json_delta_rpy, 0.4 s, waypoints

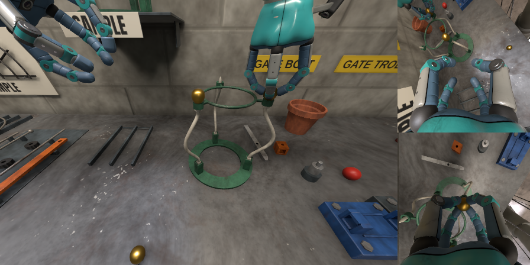R 422 -121 241, 7 -18 -98, -91 40 -14, 16, tips 0 -15 121, 15 0 121, 0 15 121, -14 0 121. L 367 162 298, 7 -65 -76, -99 -16 4, 43, tips 0 28 123, 28 0 123, 0 -28 123, -28 0 123. Base. Head 3 37. Camera 163 4 330, 80 4 -60, 5 -100 0

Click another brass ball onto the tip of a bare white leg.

{"right": {"position": {"x": 0.3, "y": -0.4, "z": -0.5}, "rotation": {"roll": -0.9, "pitch": 0.3, "yaw": -0.1}, "grip": 0.02, "thumb": {"thumb_x": 0.0, "thumb_y": 35.1, "thumb_z": -32.7}, "index": {"index_x": -43.8, "index_y": 0.0, "index_z": -50.5}, "middle": {"middle_x": 0.0, "middle_y": -43.7, "middle_z": -50.7}, "ring": {"ring_x": 42.9, "ring_y": 0.0, "ring_z": -49.8}}, "left": {"position": {"x": -2.9, "y": -4.9, "z": -7.5}, "rotation": {"roll": 1.5, "pitch": 1.1, "yaw": 0.5}, "grip": 0.33, "thumb": {"thumb_x": 0.0, "thumb_y": 0.1, "thumb_z": 0.0}, "index": {"index_x": 0.1, "index_y": 0.0, "index_z": -0.1}, "middle": {"middle_x": 0.0, "middle_y": -0.1, "middle_z": -0.1}, "ring": {"ring_x": -0.1, "ring_y": 0.0, "ring_z": 0.0}}, "base": {"forward": 0.3, "left": 0.0, "turn_left": 0.0}}
